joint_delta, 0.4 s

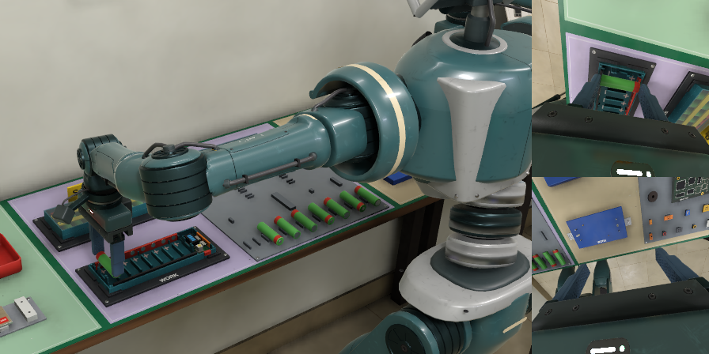R joints 101 82 -87 131 -79 100 -129, 313 -322 221, -1 -1 -100, -1 -100 1, 110. L joints 71 93 -91 102 -93 70 100, 335 510 49, 0 0 -100, 100 0 0, 63. Torso joints 390. Base. Camera -739 1025 934, 67 -54 -52, -60 -80 5

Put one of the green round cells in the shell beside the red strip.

L490496493496497484501490 B500500500
